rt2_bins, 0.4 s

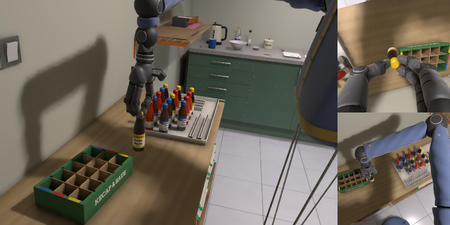R 669 -39 240, 2 8 -100, 24 97 8, 13, tips 0 -18 175, 15 18 177, -15 17 177. Base. Camera 288 879 663, 26 -88 -39, -95 -31 7

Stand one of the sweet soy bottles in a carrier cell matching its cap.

0 143 204 128 127 127 139 255 128 128 128 128 128 128 128 128 128 128 128 128
